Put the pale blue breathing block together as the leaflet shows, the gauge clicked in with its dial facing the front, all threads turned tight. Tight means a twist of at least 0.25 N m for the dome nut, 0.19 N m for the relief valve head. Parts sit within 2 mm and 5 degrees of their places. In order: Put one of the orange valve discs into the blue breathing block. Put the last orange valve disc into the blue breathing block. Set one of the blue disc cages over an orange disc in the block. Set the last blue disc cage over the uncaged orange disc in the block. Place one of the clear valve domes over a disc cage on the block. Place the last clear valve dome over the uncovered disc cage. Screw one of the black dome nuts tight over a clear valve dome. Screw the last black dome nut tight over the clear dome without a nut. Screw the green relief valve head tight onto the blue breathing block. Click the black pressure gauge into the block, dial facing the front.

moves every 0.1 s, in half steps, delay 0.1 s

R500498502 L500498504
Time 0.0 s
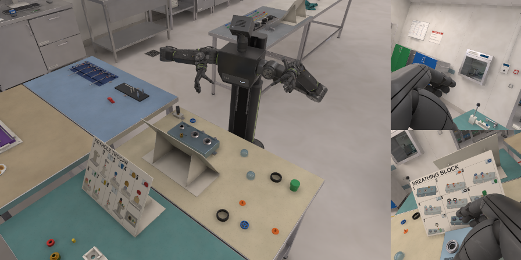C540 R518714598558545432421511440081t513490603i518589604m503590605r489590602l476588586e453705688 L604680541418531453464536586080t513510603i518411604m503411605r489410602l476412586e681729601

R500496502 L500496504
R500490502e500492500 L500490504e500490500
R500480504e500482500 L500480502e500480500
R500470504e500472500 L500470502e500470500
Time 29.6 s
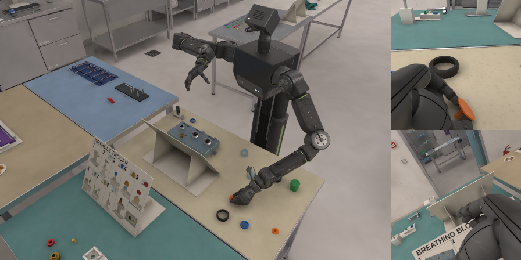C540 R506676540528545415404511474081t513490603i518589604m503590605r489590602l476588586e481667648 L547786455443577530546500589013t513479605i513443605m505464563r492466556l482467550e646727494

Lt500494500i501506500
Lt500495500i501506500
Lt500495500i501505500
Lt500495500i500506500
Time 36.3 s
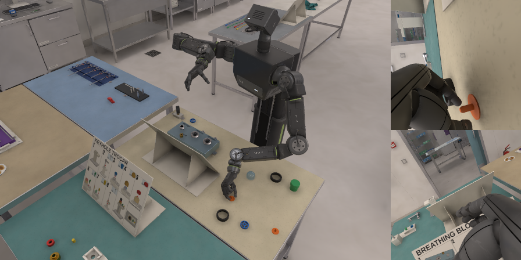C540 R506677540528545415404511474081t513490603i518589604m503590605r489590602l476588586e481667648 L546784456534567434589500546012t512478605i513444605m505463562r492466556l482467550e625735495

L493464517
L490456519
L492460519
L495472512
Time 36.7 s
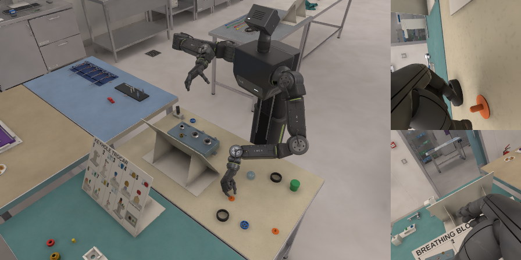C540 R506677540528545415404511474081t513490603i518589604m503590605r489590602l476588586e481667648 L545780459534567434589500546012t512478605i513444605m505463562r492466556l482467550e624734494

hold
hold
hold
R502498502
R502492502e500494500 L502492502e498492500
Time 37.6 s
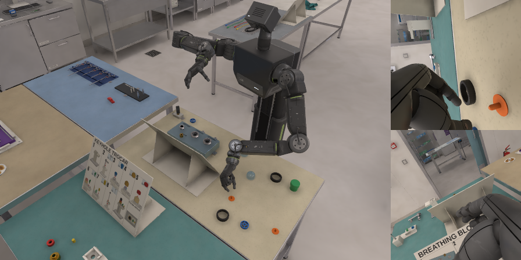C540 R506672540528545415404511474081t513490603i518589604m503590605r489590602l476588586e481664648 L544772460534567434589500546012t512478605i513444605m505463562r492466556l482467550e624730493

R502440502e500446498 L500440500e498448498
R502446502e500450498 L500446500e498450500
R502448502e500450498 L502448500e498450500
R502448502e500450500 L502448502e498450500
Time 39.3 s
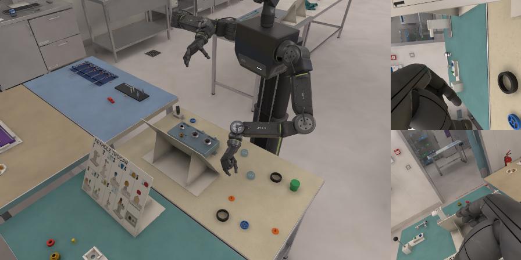C540 R506644540528545415404511474081t513490603i518589604m503590605r489590602l476588586e481635648 L544744460534567434589500546012t512478605i513444605m505463562r492466556l482467550e624701493

B499512500
R504498500 B498525499
B497535498
L511502491500500502500 B497537499
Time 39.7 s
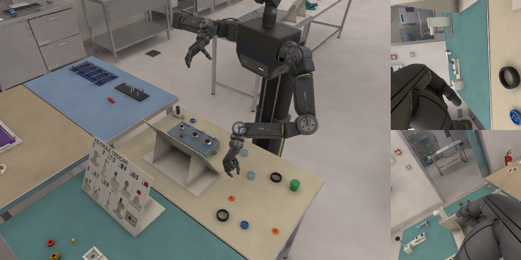C540 R509644537528545415404512475081t513490603i518589604m503590605r489590602l476588586e485635644 L547743456535566434589500546012t512478605i513444605m505463562r492466556l482467550e627701489

B497529499
B499514499
hold
hold
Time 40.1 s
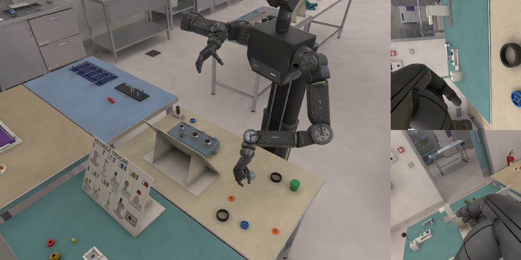C540 R520644525527546416404511475081t513490603i518589604m503590605r489590602l476588586e493635636 L557744445533567434589500546012t512478605i513444605m505463562r492466556l482467550e635701480

hold
L508500495
hold
hold
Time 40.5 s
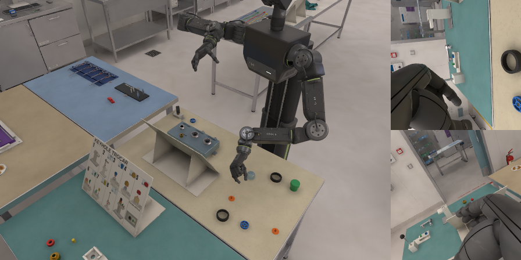C540 R516644529527545415404511475081t513490603i518589604m503590605r489590602l476588586e492635636 L554744448534566434589500546012t512478605i513444605m505463562r492466556l482467550e635701480

hold
hold
hold
hold
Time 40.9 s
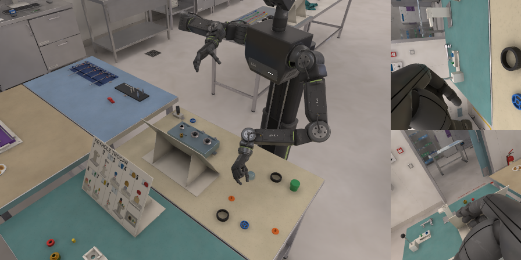C540 R517644528527545415404511475081t513490603i518589604m503590605r489590602l476588586e493635636 L555744447534567434589500546012t512478605i513444605m505463562r492466556l482467550e635701480

hold
L504502500504498504500
L502504500509498507500
L500508502517496514500
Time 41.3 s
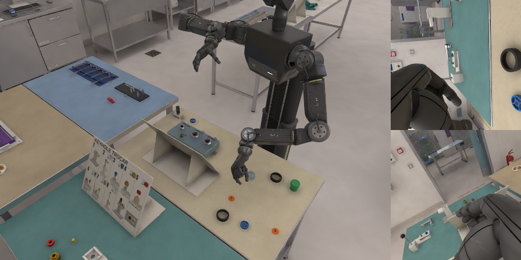C540 R517644528527545415404511475081t513490603i518589604m503590605r489590602l476588586e493635636 L555744448534568435589500546012t512478605i513444605m505463562r492466556l482467550e635701480

L500510502524492518500
L500514502528490524500
L502516502530490525500
L502518502533490527500
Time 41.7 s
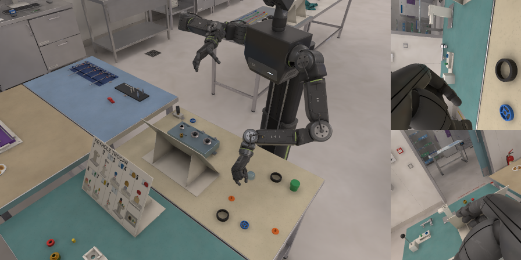C540 R517644528527545415404511475081t513490603i518589604m503590605r489590602l476588586e493635636 L554747448528580447586503550012t512478605i513444605m505463562r492466556l482467550e637701481

L502516502533490527500
L502516502533490527500
L500516500533490527500
L500518500533490527500
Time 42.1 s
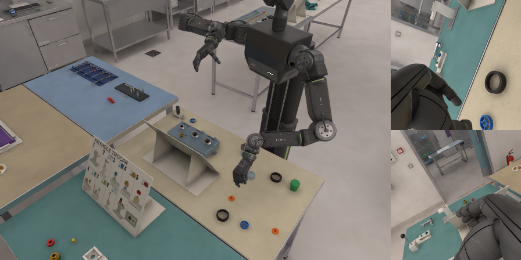C540 R517644528527545415404511475081t513490603i518589604m503590605r489590602l476588586e493635636 L554751449516593467582506557012t512478605i513444605m505463562r492466556l482467550e641701481

L500516500533490527500
L502518502532490525500
L504518502532490525500
L504518502533490527500e518494498
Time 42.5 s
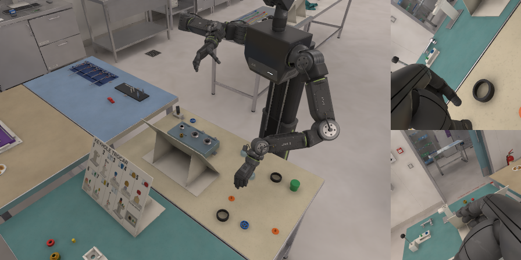C540 R517644528527545415404511475081t513490603i518589604m503590605r489590602l476588586e493635636 L553754449502599488577506563012t512478605i513444605m505463562r492466556l482467550e644700482

L502518500533490527500e516492497
L502518500533490527500
L502518502533490527500
L502518502533490527500
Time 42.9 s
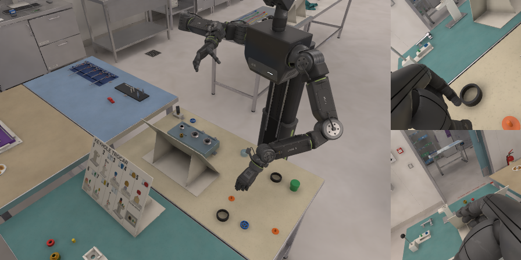C540 R517644528527545415404511475081t513490603i518589604m503590605r489590602l476588586e493635636 L553758450486599508572505569012t512478605i513444605m505463562r492466556l482467550e647699481

L502518502533490527500
L502518502532490525500
L502524502530490523500
L497548506520492516500
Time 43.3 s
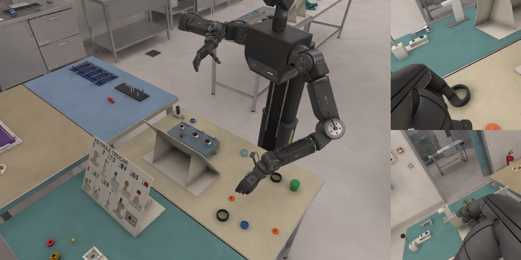C540 R517644528527545415404511475081t513490603i518589604m503590605r489590602l476588586e493635636 L552762451469591527567501574012t512478605i513444605m505463562r492466556l482467550e649699481

L493572511509496509500
L489572513
L493556511
L497530506
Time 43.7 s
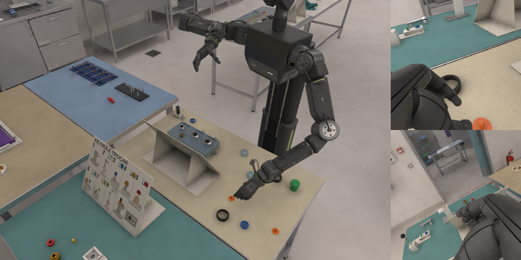C540 R517644528527545415404511475081t513490603i518589604m503590605r489590602l476588586e493635636 L551773452463587532565500576012t512478605i513444605m505463562r492466556l482467550e644701483

hold
hold
hold
hold
L495512509
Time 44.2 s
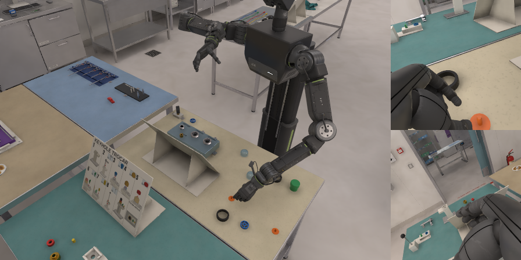C540 R517644528527545415404511475081t513490603i518589604m503590605r489590602l476588586e493635636 L550776453463587532565500576012t512478605i513444605m505463562r492466556l482467550e642702483

L487524515
L484534518
L484536518498500500500
L487534515
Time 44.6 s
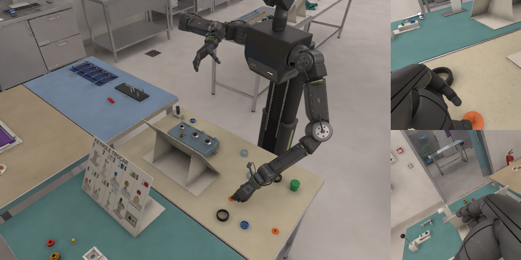C540 R517644528527545415404511475081t513490603i518589604m503590605r489590602l476588586e493635636 L548780455463587532565500576012t512478605i513444605m505463562r492466556l482467550e639704485

L489526511
L495514509
L498506504
hold
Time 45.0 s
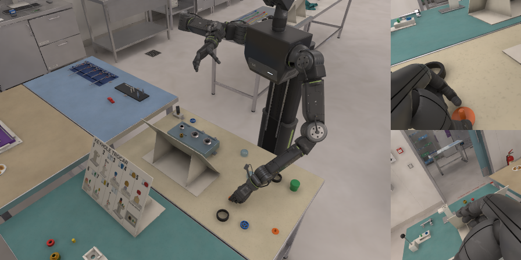C540 R517644528527545415404511475081t513490603i518589604m503590605r489590602l476588586e493635636 L546785457463588531565500576012t512478605i513444605m505463562r492466556l482467550e635706486

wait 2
Lt500494500i500505500
hold
Li500505500
Lt500495500i500505500
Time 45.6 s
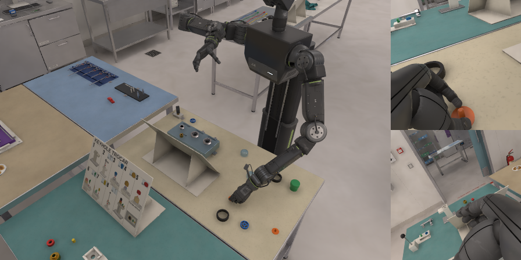C540 R517644528527545415404511475081t513490603i518589604m503590605r489590602l476588586e493635636 L546785457463588531565500576006t512474605i513447605m505463562r492466556l482467550e634706487

Lt500495500i500505500
Lt500495500i500506500
Lt500497500
Lt501497498i501504498m500500499r500500499
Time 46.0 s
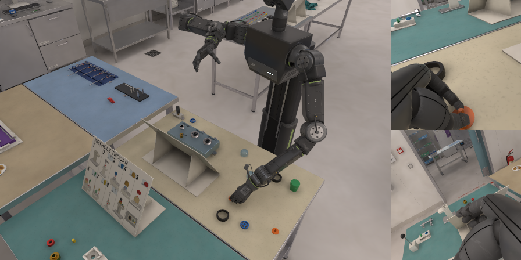C540 R517644528527545415404511475081t513490603i518589604m503590605r489590602l476588586e493635636 L546785457463588531565500576000t512469605i513451606m505463562r492466556l482467550e634706487

Lm500500498r500500498l500500499
Ll500500498
Li500502499m500500498r500500498
hold
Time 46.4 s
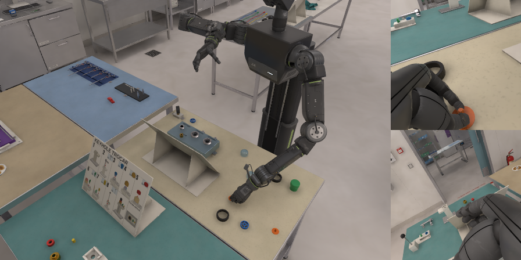C540 R517644528527545415404511475081t513490603i518589604m503590605r489590602l476588586e493635636 L546785457463588531565500576000t513470604i514452605m505463560r492466554l482467549e634706487

hold
L502474502
L502446502
L500410502
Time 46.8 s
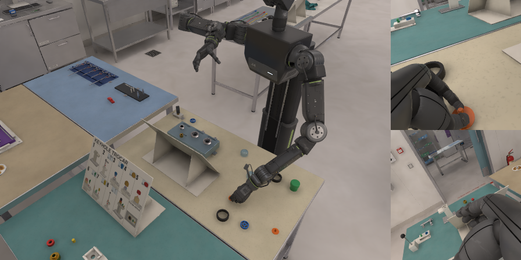C540 R517644528527545415404511475081t513490603i518589604m503590605r489590602l476588586e493635636 L546784457463588531565500576000t513469604i513452605m505463559r492466553l482467548e635706487

L501390506
L490384525
L480392548500502500500
L465418579500512500500e506502503
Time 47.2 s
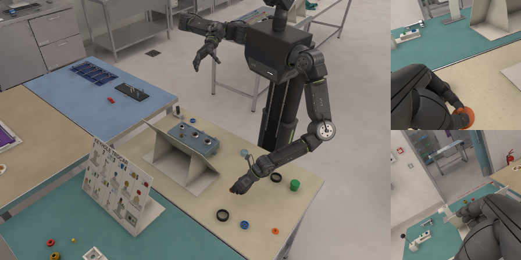C540 R517644528527545415404511475081t513490603i518589604m503590605r489590602l476588586e493635636 L546767458463588531565500576000t513469604i513452605m505463559r492466553l482467548e644705487

L453446601502522500500
L446474615502528500500
L445490622502528500500
L445500622500526502500
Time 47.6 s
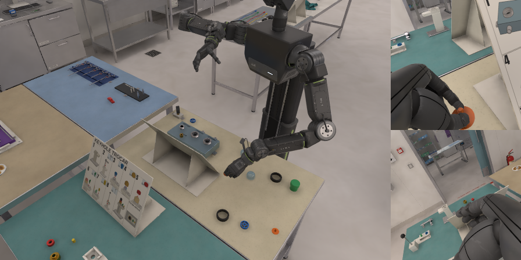C540 R517644528527545415404511475081t513490603i518589604m503590605r489590602l476588586e493635636 L538756474467588534572500569000t513469604i513452605m505463559r492466553l482467548e643706489

L445506622500526502500
L447508621500524500500
L447508619500524500500
L445506620502524500500
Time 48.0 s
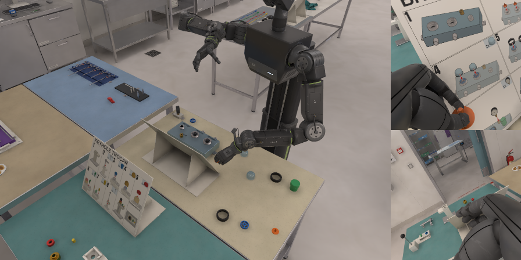C540 R517644528527545415404511475081t513490603i518589604m503590605r489590602l476588586e493635636 L529756496473588539582500557000t513469604i513452605m505463559r492466553l482467548e635712495

L447508619502524500500t499497500i500503499
L447506619500524502500
L447508619500522502500
L447506619500522500500
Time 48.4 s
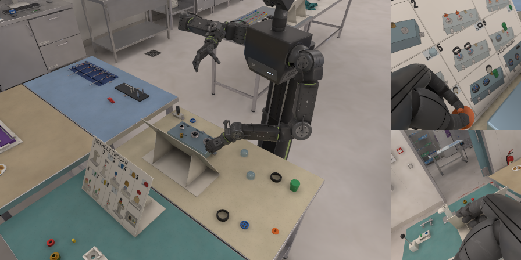C540 R517644528527545415404511475081t513490603i518589604m503590605r489590602l476588586e493635636 L519758518479588543590500544000t512470605i513452605m505463559r492466553l482467548e624715503

L447506619500524500500
L447508619500526500500
L446512617500526500500
L450516613500524500500e420484543
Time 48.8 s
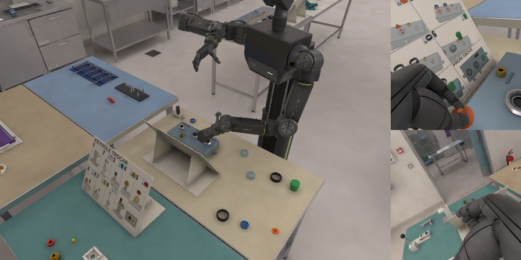C540 R517644528527545415404511475081t513490603i518589604m503590605r489590602l476588586e493635636 L509760540486588546595500530000t512470605i513452605m505463559r492466553l482467548e611716512

L455522602500520502500e423478535
L469528575500514502500e438478520
L482530546e455482510
L494520519e474490502
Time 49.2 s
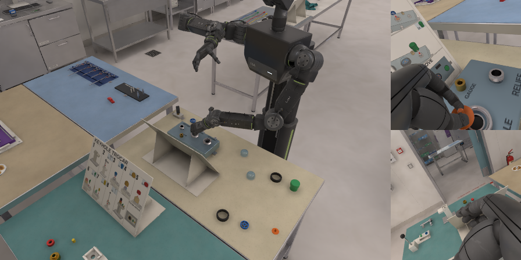C540 R517644528527545415404511475081t513490603i518589604m503590605r489590602l476588586e493635636 L501764559492588547599500517000t512470605i513452605m505463559r492466553l482467548e598713519

Lt501497499e488494499
L504502500
hold
hold
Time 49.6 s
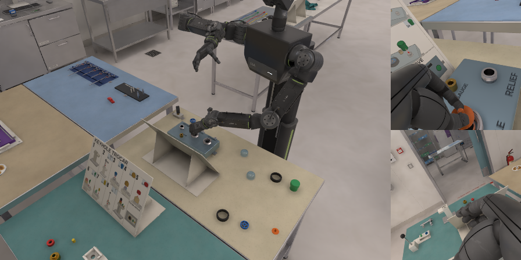C540 R517644528527545415404511475081t513490603i518589604m503590605r489590602l476588586e493635636 L499767561492588547599500516000t512469605i513452605m505463559r492466553l482467548e595712519

L502498500
hold
L502498498
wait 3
L506506499
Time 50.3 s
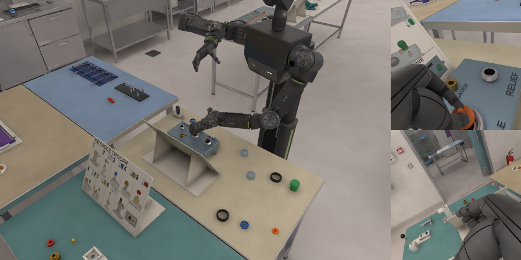C540 R517644528527545415404511475081t513490603i518589604m503590605r489590602l476588586e493635636 L499767561492588547599500516000t512469605i513452605m505463559r492466553l482467548e595712519

L510514501e497498494
L508520501e493496493
L506520499e489494493
Le492496497
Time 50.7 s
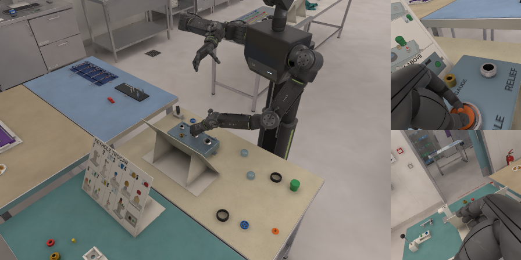C540 R517644528527545415404511475081t513490603i518589604m503590605r489590602l476588586e493635636 L500770561492588547599500516000t512469605i513452605m505463559r492466553l482467548e595712519

hold
hold
hold
hold
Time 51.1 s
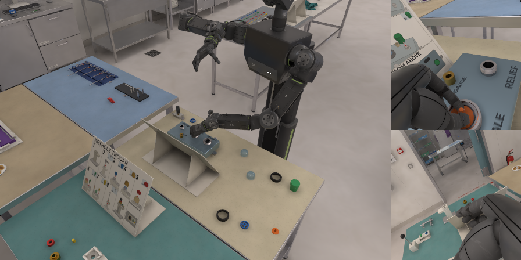C540 R517644528527545415404511475081t513490603i518589604m503590605r489590602l476588586e493635636 L500771561492588547599500516000t513469605i513452605m505463559r492466553l482467548e594711518

hold
L504500500
hold
hold
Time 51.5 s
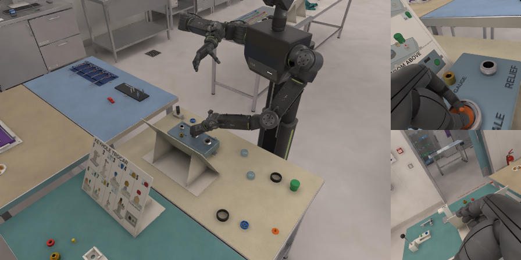C540 R517644528527545415404511475081t513490603i518589604m503590605r489590602l476588586e493635636 L500771561492588547599500516000t513469605i513452605m505463559r492466553l482467548e594711518

hold
Lt500498500i500501500
Lt500501500i500501500
Li500499500
Lt500502500i500498500
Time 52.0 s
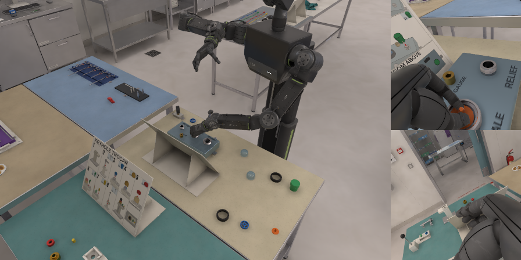C540 R517644528527545415404511475081t513490603i518589604m503590605r489590602l476588586e493635636 L500771561492588547599500516000t513470605i513451606m505463559r492466553l482467548e594711518

Lt500502500i500497500
Lt500503500i499497500
Lt500504500i499497500m500500501r500500501l500500501
Lt500503500m500500502r500500502
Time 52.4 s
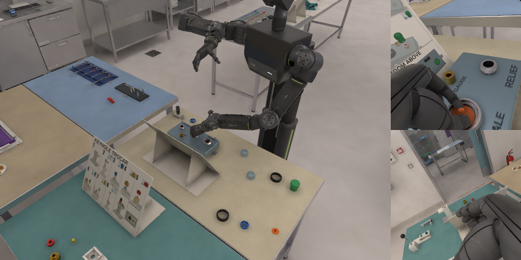C540 R517644528527545415404511475081t513490603i518589604m503590605r489590602l476588586e493635636 L500771561492588547599500516004t513472605i513449605m505463559r492466553l482467548e594711518

Ll500500502
Li500499500
Lm500500501
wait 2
L506478495t500503500i500497500
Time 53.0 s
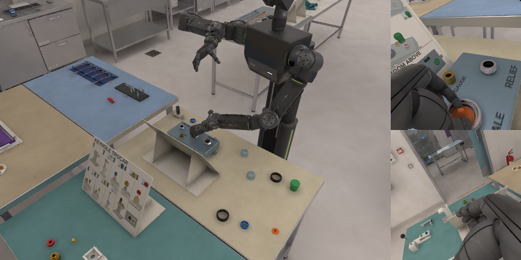C540 R517644528527545415404511475081t513490603i518589604m503590605r489590602l476588586e493635636 L500771561492588547599500516007t512475605i513447605m505463562r492466555l482467550e594711518

L511460487500498500500
L530462459500492500500i500497500
L552478429500484500500
L568494405502476500500
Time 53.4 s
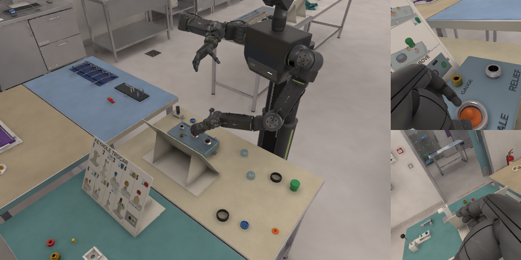C540 R517644528528545415404511475081t513490603i518589604m503590605r489590602l476588586e493635636 L503766557491588547598500519012t512478605i513444605m505463562r492466555l482467550e598712515

L575500397502470500500e597516459
L579504394500468500500e599512463
L577506393500468500500e597506467
L577508393500468500500e594500469
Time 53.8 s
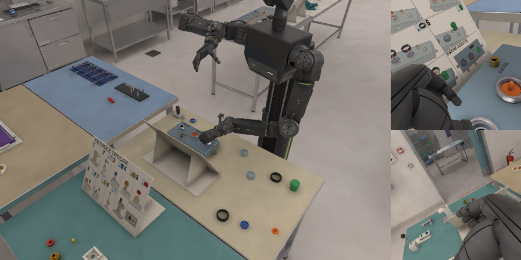C540 R517644528527545415404511475081t513490603i518589604m503590605r489590602l476588586e493635636 L516766539483588545593500536012t512478605i513443605m505463562r492466555l482467550e615716508

L577508393500470500500
L579506392500470500500
L579506392500470502500
L577506393500470502500
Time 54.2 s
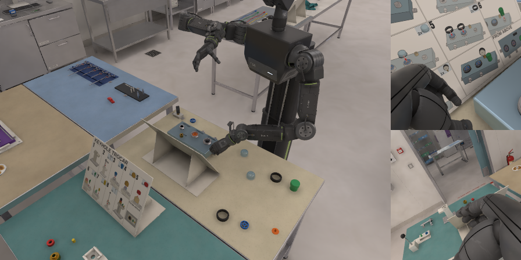C540 R517644528527545415404511475081t513490603i518589604m503590605r489590602l476588586e493635636 L529767519474588541585500553012t512478605i513443605m505463562r492466555l482467550e631715502

L577508395500470500500
L577506395500470500500
L575506395500470500500e563474482
L575506395500470500500e556472481
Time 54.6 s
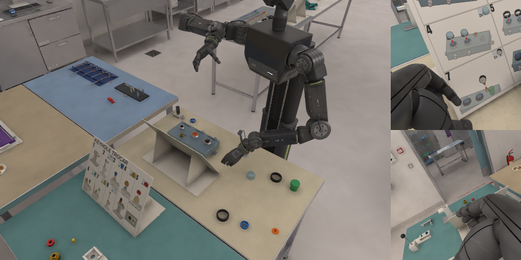C540 R517644528527545415404511475081t513490603i518589604m503590605r489590602l476588586e493635636 L542768499467587536573500568012t512478605i513443605m505463562r492466555l482467550e645712499

L575506395500470500500
L575506395498470500500
L575506395498470500500
L575506395500470500500
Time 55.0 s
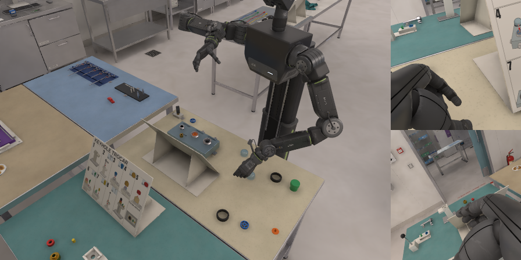C540 R517644528527545415404511475081t513490603i518589604m503590605r489590602l476588586e493635636 L555769480461587529559500581012t512478605i513443605m505463562r492466555l482467550e656707496

L575504397500470500500
L575506397500470500500
L575506397498470500500
L575506395498470500500e519478484
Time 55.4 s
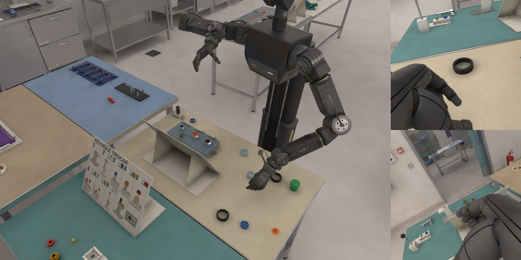C540 R517644528527545415404511475081t513490603i518589604m503590605r489590602l476588586e493635636 L568770460456587522544500590012t512478605i513443605m505463562r492466555l482467550e662703494

L575506397500470500500e514478481
L575504397500470500500
L575504397500470500500
L573506397500468498500
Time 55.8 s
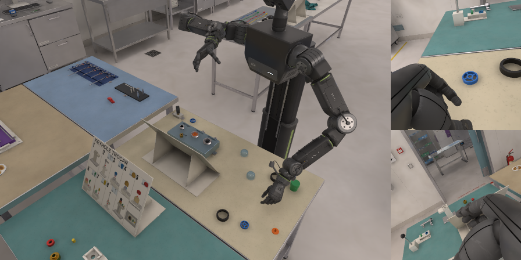C540 R517644528527545415404511475081t513490603i518589604m503590605r489590602l476588586e493635636 L581771440452587514526499596012t512478605i513443605m505463562r492466555l482467550e665698491

L571506397500466498500
L565510402498468498500
L556514411498472500500
L538520434498480500500
